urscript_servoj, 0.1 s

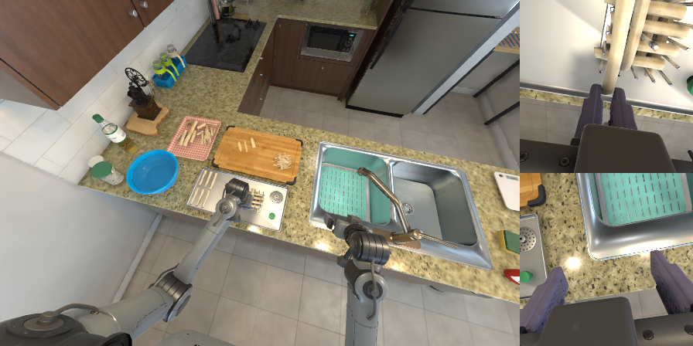R joints -14 4 -5 131 1 -87 5, 429 -231 1161, 50 0 -87, 0 -100 0, 94. L joints 2 1 -16 95 8 -96 8, 433 156 1006, 0 0 -100, 0 -100 0, 13. Torso joints 781. Base. Head 15 63. Camera 221 16 1814, 44 12 -89, 26 -97 0
servoj([-0.2386, 0.0785, -0.0833, 2.2826, 0.0229, -1.5178, 0.0896]) # right
rq_move(0) # right
servoj([0.0308, 0.0104, -0.2711, 1.6551, 0.1421, -1.6810, 0.1335]) # left
rq_move(220) # left
set_torso([0.781])
set_base([0.000, 0.000, 0.0000])
set_head([0.2607, 1.0985])

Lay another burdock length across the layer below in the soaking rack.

servoj([0.0339, 0.0059, -0.2648, 1.6382, 0.1399, -1.6685, 0.1285]) # left
rq_move(225) # left
set_base([0.000, 0.000, -0.0001])
